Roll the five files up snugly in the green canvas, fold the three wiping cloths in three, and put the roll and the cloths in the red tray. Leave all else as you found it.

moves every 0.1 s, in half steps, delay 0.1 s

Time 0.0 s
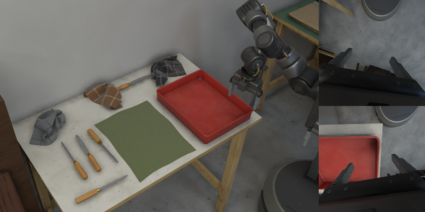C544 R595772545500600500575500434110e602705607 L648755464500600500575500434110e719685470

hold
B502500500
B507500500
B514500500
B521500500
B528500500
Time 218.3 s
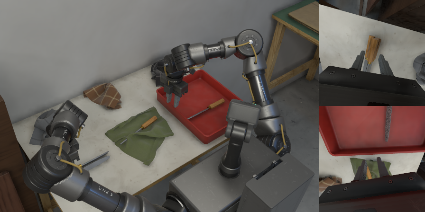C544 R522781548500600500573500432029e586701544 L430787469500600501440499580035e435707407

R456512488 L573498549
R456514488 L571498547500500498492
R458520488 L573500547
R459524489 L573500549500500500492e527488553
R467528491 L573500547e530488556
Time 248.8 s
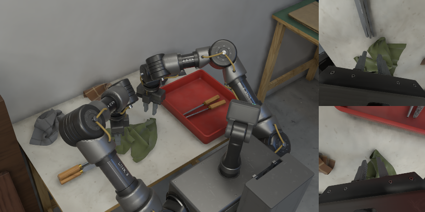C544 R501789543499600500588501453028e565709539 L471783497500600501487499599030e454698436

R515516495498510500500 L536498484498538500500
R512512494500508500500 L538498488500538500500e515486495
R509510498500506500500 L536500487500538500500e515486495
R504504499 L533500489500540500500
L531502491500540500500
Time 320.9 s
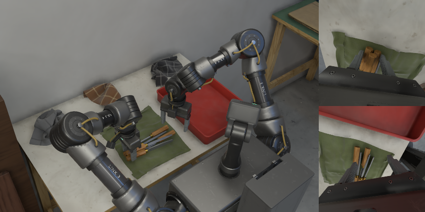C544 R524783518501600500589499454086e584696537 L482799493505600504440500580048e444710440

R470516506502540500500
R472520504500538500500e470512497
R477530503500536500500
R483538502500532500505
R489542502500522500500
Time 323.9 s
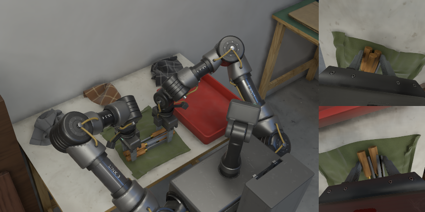C544 R515800520500600500560500420062e570707542 L482799493505600504440500580049e444710440

hold
hold
hold
R500500500500500500503
L500498500500500500503
L500494502
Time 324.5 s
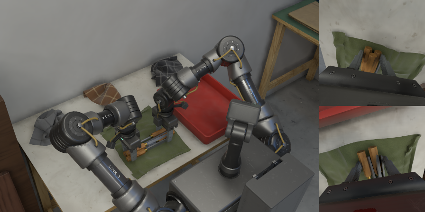C544 R515800520500600500560500420062e570707542 L482799493505600504440500580049e444710440

L499492506500500502513
R500500500500500500496 L500494510497500505500
L505496513494500507506
L511498517494500507500
L513500515497500505500
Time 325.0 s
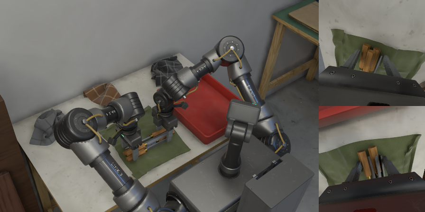C544 R515800521500600500560500420061e570707542 L482797495502600502440500580068e447709443

L515502514
L514506511
L512510509
L507512506500500500504
L503510503
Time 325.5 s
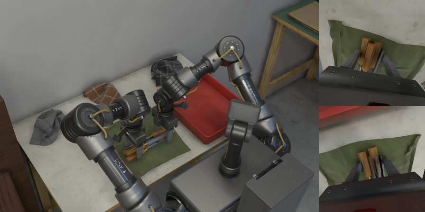C544 R515800521500600500560500420061e570707542 L485799498500600500440500580068e451709448

L500506500
L500504500500500500497
hold
hold
L500498498500500500493
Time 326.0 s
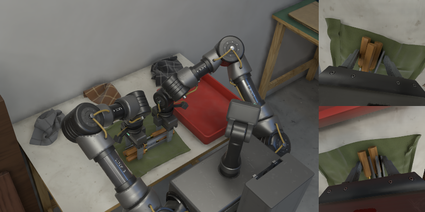C544 R515800521500600500560500420061e570707542 L485800498500600500440500580069e451710449

hold
L500500500500500500495
L500500500
hold
hold
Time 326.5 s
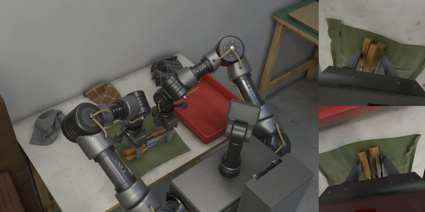C544 R515800521500600500560500420061e570707542 L486800498500600500440500580060e451710449

L500500500500500500495
hold
L502500498
hold
L500500500500500500496
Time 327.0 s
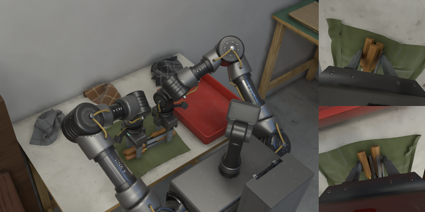C544 R515800521500600500560500420061e570707542 L486800498500600500440500580055e451710449

L500500500
L500500500500500500493
hold
hold
L500500500502498500504
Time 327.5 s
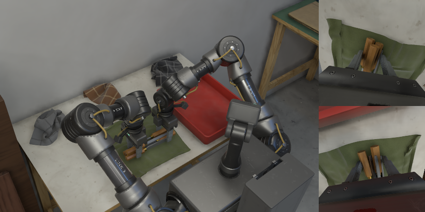C544 R515800521500600500560500420061e570707542 L486800498500600500440500580051e451710449

hold
L500500500500500500500
hold
hold
hold
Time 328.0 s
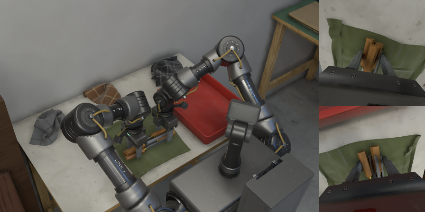C544 R515800521500600500560500420061e570707542 L486800498500600500440500580051e451710449

hold
hold
hold
hold
hold
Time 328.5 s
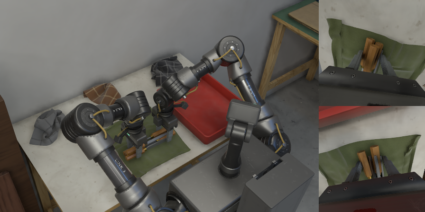C544 R515800521500600500560500420061e570707542 L486800498500600500440500580051e451710449

hold
hold
hold
hold
hold
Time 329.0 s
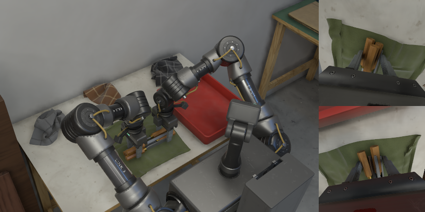C544 R515800521500600500560500420061e570707542 L486800498500600500440500580051e451710449

hold
hold
hold
hold
hold
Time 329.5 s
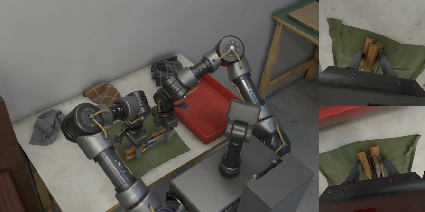C544 R515800521500600500560500420061e570707542 L486800498500600500440500580051e451710449

hold
hold
hold
hold
hold
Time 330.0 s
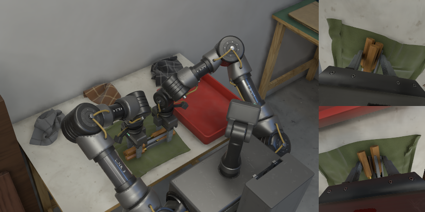C544 R515800521500600500560500420061e570707542 L486800498500600500440500580051e451710449

hold
hold
hold
hold
hold
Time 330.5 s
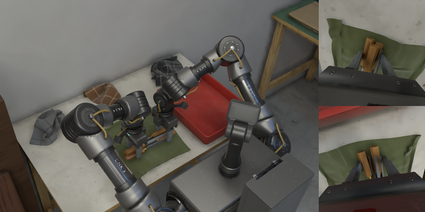C544 R515800521500600500560500420061e570707542 L486800498500600500440500580051e451710449

hold
hold
hold
hold
hold
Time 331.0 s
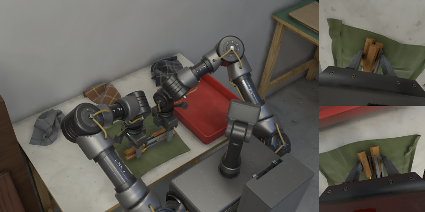C544 R515800521500600500560500420061e570707542 L486800498500600500440500580051e451710449

hold
hold
hold
hold
hold
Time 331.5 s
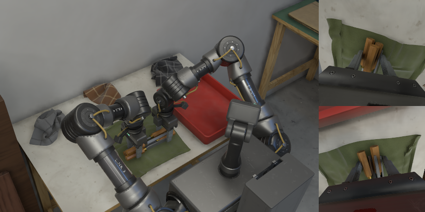C544 R515800521500600500560500420061e570707542 L486800498500600500440500580051e451710449

hold
hold
hold
hold
hold
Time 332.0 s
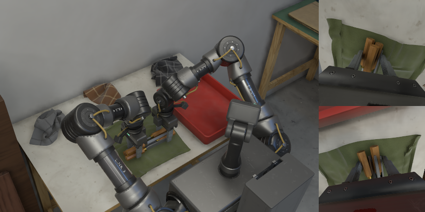C544 R515800521500600500560500420061e570707542 L486800498500600500440500580051e451710449

hold
hold
hold
hold
hold
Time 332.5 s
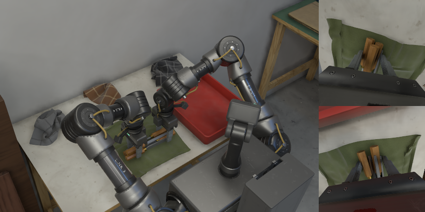C544 R515800521500600500560500420061e570707542 L486800498500600500440500580051e451710449

hold
hold
hold
hold
hold
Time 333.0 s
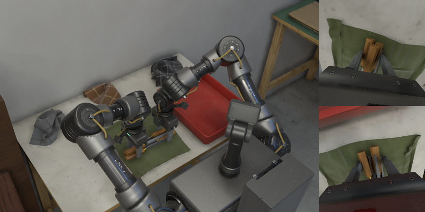C544 R515800521500600500560500420061e570707542 L486800498500600500440500580051e451710449

hold
hold
hold
hold
hold
hold
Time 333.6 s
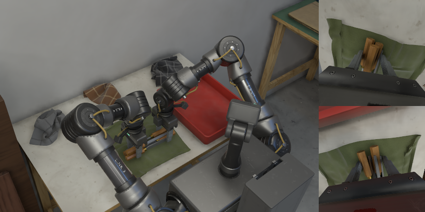C544 R515800521500600500560500420061e570707542 L486800498500600500440500580051e451710449

hold
hold
hold
hold
hold
hold
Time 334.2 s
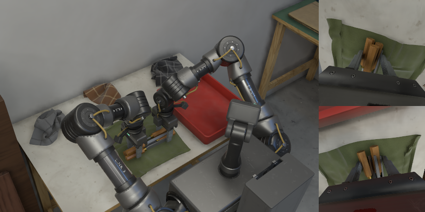C544 R515800521500600500560500420061e570707542 L486800498500600500440500580051e451710449

hold
hold
hold
hold
hold
hold
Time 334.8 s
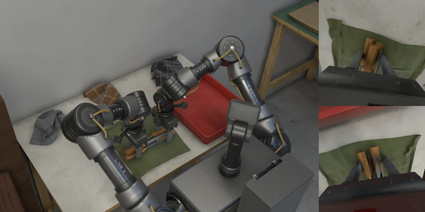C544 R515800521500600500560500420061e570707542 L486800498500600500440500580051e451710449

hold
hold
hold
hold
hold
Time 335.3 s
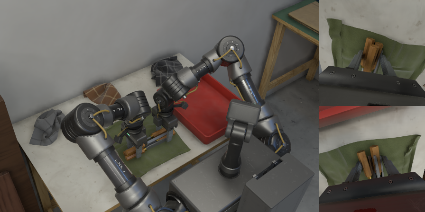C544 R515800521500600500560500420061e570707542 L486800498500600500440500580051e451710449

hold
hold
hold
hold
hold
hold
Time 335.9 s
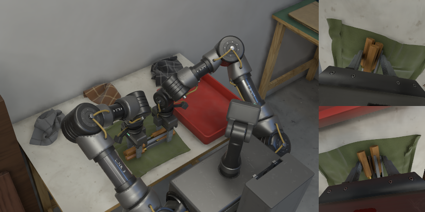C544 R515800521500600500560500420061e570707542 L486800498500600500440500580051e451710449

hold
hold
hold
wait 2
R500498500500500500496
hold
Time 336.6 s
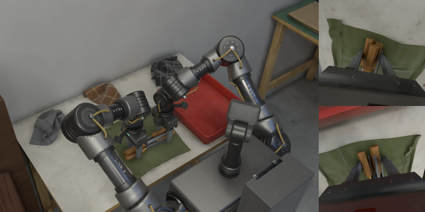C544 R515800521500600500560500420061e570707542 L486800498500600500440500580051e451710449

hold
R500500500
R500500500500500500496
hold
R498500502
hold
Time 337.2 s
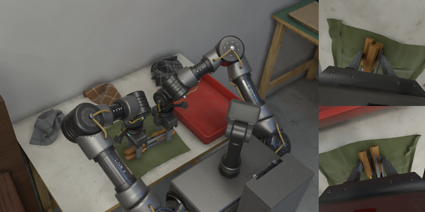C544 R515800521500600500560500420056e570707542 L486800498500600500440500580051e451710449

R498500502500500500496
hold
hold
hold
hold
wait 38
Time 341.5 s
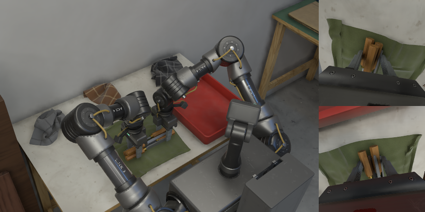C544 R515800521501600500560500420055e570707542 L486800498500600500440500580051e451710449

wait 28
R500500500500500502507 L500500500500500500509
hold
R500500500500500500514 L500500500500500500514
hold
R500500500500500500496 L500500500500498500489
hold
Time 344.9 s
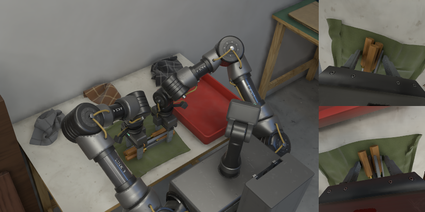C544 R514800521500600500560500420069e570707542 L486800498500600500440500580065e451710449

hold
R500500500500500500496
hold
R500500500500500500496
hold
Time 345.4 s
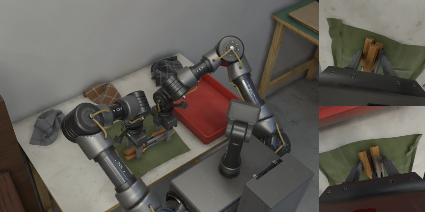C544 R514800521500600500560500420061e570707542 L486800498500600500439500580054e451710449

hold
R500500500500500500503 L500500500500500500504
hold
R500500500500500500503
hold
hold
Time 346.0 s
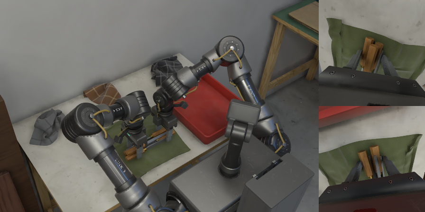C544 R514800521500600500560500420062e570707542 L486800498500600500439500580058e451710449

hold
R500490498 L500490498500500500505e508488494
R502480498 L500478498
R502466500 L500466498
R504458499500498500503 L500458498500502500495
R507456497500492500500e522470482 L497456493500508500500
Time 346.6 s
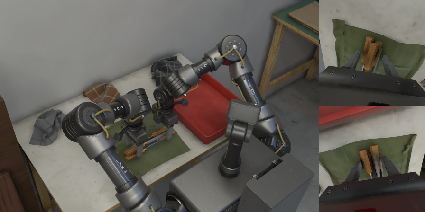C544 R515795521500600500560500420062e572705541 L486795498500600500439500580063e452707447

R514458493500486500493 L497458487500514500493
R519466488500476500500 L500466480500524500500
R520478484500468500486 L502478474500534500496
R520486482500462500500 L502486472500538500500
R518490482500462500496 L504490474500538500496
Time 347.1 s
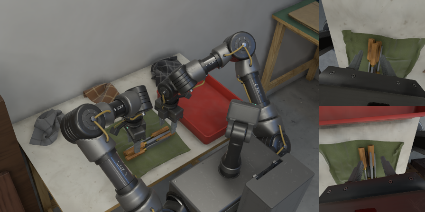C544 R519787518500600500574500433051e577699538 L486787493500600500456500590050e453702441

R518492482500462500500 L506492475500538500500
R518494482500462500496 L506494475500538500497e500488480
R517498481500462500500 L506498475500538500500
R515498481500462500497 L507500477500538502497
R514500483500462500500e507490489 L507500479500538500500
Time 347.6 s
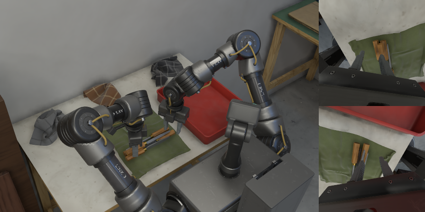C544 R523786514500600500592500462040e581697537 L487785487500600501489499599040e452699435

R512500482500462500500 L506500481500538500500
R512502482500462500500 L506502481500538500500
R510502482500462500495 L509504479500538500495
R512504484500462500500 L508504481500538500500
R512504484500462500500 L508504481500538500500e502494490
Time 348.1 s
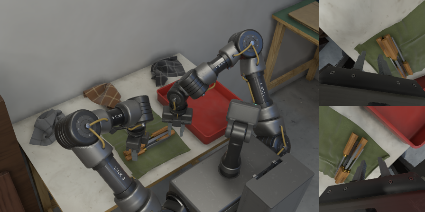C544 R526786509500600500600500495035e582695535 L489786482500600501522499597035e451698432

R512504484500462500500 L508504483500538500500
R510506484500462500496 L508504483500538500496
R510506484500462500500 L510506484500536500500
R510508482500462500500e500494492 L510508482498536500500
R512508482500462500500 L510508482498538500500
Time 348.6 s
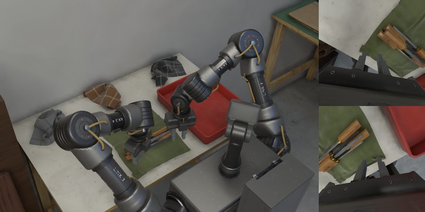C544 R529787505500600500596500528031e582694535 L491787477500600501553499585031e451698430

R512510482500464500500 L512510484500538500497
R510516484500466500500 L511516486500536500507
R509520486500470500503 L509522486500532500500
R509522488500476500500 L507522489500524500500
R507518489500482500500 L506518491500516500500
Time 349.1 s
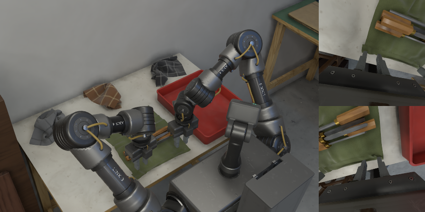C544 R532791501500600500583500555033e581694534 L493791473500600500577500564028e450699431

R503512495500490500495 L505510495500508500500
R500504498 L502504498
hold
R500500500500500500505
hold
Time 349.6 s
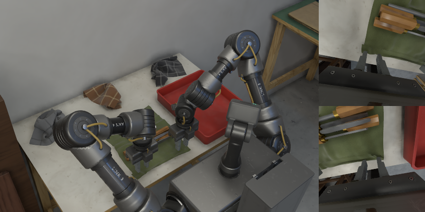C544 R532793500500600500580500560028e579695534 L494793473500600500580500560028e450700433

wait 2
R504504499 L501504496500500500505
R507510495500500500504 L502510492500500500504
R510518494 L502518490e501502504
R509524496 L502524490
R507528497 L502528492
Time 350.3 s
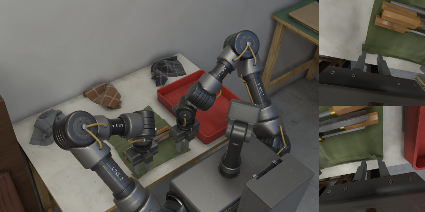C544 R533795499500600500580500560032e579696535 L494795471500600500580500560032e449700433

R504528499 L501528494
R500522498e486508499 L500524498
R500514500500502500495 L500516500500500500495
R500508498 L502508500
R498504498500500500490 L503504503500500500490
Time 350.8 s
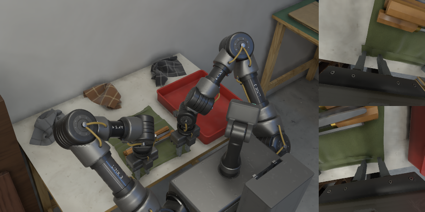C544 R534801499500600500580500560032e575698535 L495801470500600500580500560032e449703437

R497504497 L503504503
R494504499498500500492 L503504503500500500490
R495504497 L503504503
R497504497500500500495 L503504505500500500490
R497504497 L503504505500500500490
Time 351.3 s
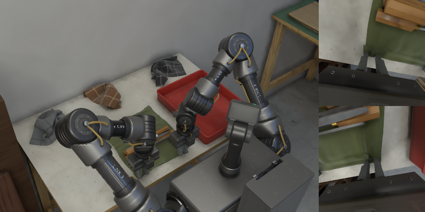C544 R533801498500600500580500560015e574699535 L495801471500600500580500560022e450703438

R495504497500500500497 L503504503500500500490
L503504503500500500493
R496504499 L503504503500500500494
R496504499 L502504502
R497504497 L502504502
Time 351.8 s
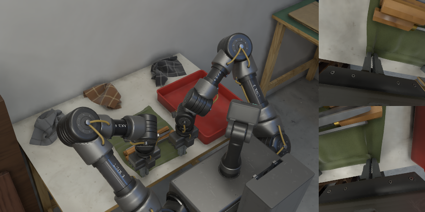C544 R533801498500600500580500560005e573698534 L496801472499600501580500560007e450703439

R498504498498498500495 L502504502
R498504500
hold
R500504500500500500500
hold
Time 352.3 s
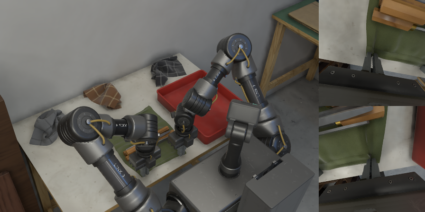C544 R532801497500600500580500560002e573699534 L497801472499600501580500561007e451703439

hold
R500498502497500497500 L500498502497500495500
R498490502493500496500 L500492502494502492500
R495482503488500491500 L497482503490500490500
R497474505484500488500 L497474505487500485500
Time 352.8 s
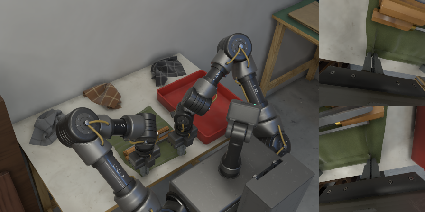C544 R532800497501600498580500560002e574699535 L497800472502600499580499560005e449703438

R496470509481500485500 L494470507485500482495
R493470511481500485500 L492470508484502480500
R492472510479500485500 L492472510482502478500
R492476510479500483500 L492474510482502478500
R491476512479500483500 L492476510484502478500
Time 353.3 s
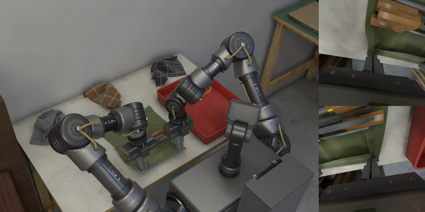C544 R530793499513598482580500560002e577702540 L495793474517597486580494560002e444706435

R491478514479500483500 L491478512484502478500e491510502
R491478514479500485500 L489478514485502476500e495510505
R488478516479500485500 L488480516484502478500
R486478517481500485500 L486480515484504478500
R486480517481500483500 L486480515486504478500
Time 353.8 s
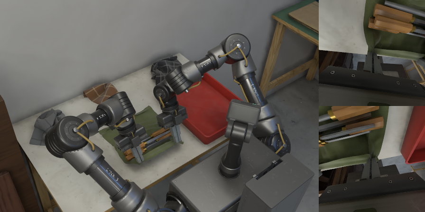C544 R528787503526590464580501560002e575705542 L493787477536589472579487560002e442710435

R485482519481500483500 L486482517487504477500
R485484521479500485500 L485486519487504477500
R485488523479500485500 L483490523484506478500
R482492525481500485500 L482490525486506478500
R482494525485498486500 L483492523488506481500
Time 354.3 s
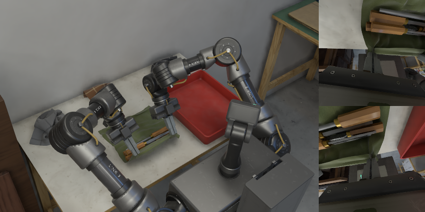C544 R524783508537577449580501560002e567707539 L489783482551576460578478559002e444711442

R483494521486498489500 L484496517491506484500
R488496516490500492500 L487496513492504488500
R493500513493500494500 L491498512495502493500
R496500507
hold
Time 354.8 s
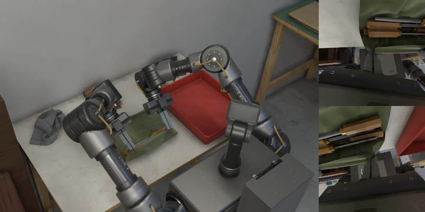C544 R520782513544568441580500560002e557708532 L485782487559565453577473558002e453710452

hold
hold
hold
R499500504502500502500 L497500503502500502500
R496500509505500503500 L494500507505498505500
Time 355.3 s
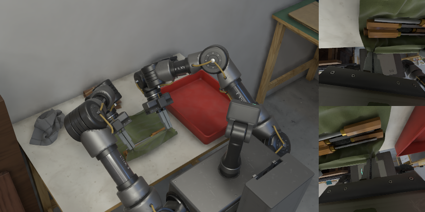C544 R520781513544567441580500560002e557708531 L485782487559565453577472558002e453710452

R491500514511500507500 L491500512508496510500
R488502516514500509500 L488500516509496514500
R488502518518500512500 L487502520511496517500
R489504520517500514500 L487502522512496519500
R487506522517500514500 L485504519514496520500
